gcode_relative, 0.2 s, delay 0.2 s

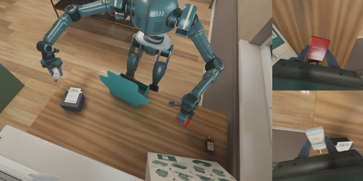R 547 -485 869, 19 9 -98, -43 91 0, 47. L 530 400 869, 5 17 -98, -96 27 0, 55. Base. Camera 931 218 1722, -48 -15 -86, -37 93 4

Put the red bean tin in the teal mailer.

T1 G91 G1 X0.0 Y0.0 Z0.0 A0.0 B0.0 C0.0 S37.2
T2 G91 G1 X0.0 Y0.0 Z0.0 A0.0 B0.0 C0.0 S45.0
M100 (base) -4.8 13.0 -1.4
